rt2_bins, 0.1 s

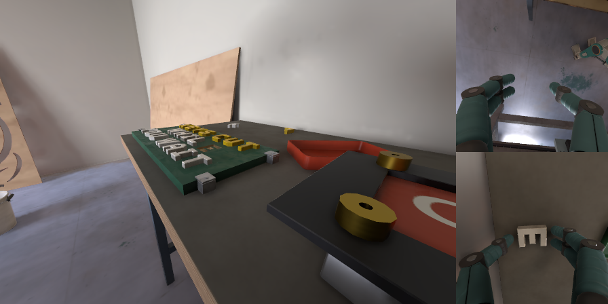R 487 -533 21, -1 0 -100, -91 42 1, 60, tips 0 -39 145, 12 38 147, -12 39 147. L 251 636 153, 0 0 -100, -43 -90 0, 56, tips 0 37 145, 12 -35 147, -12 -36 146. Base. Camera 183 31 130, 88 32 -34, 34 -94 0

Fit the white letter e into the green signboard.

0 128 128 128 128 128 128 136 128 130 128 128 126 128 128 126 128 128 128 128 128 128 128 142 128 128 128 128 128 128 128 128 128 128 128 128
